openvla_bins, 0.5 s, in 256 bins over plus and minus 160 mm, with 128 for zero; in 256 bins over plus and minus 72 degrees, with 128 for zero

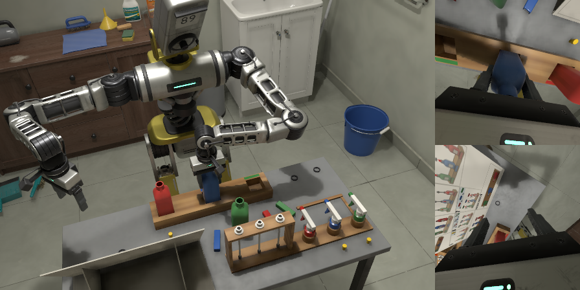R -417 158 1095, 7 74 67, -84 -32 44, 84. L -26 129 1330, 6 74 67, -95 24 -17, 56. Base. Camera 1101, -6 -74 -67

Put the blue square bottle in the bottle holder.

128 128 128 128 128 128 194 129 134 133 128 128 128 110 128 128 128
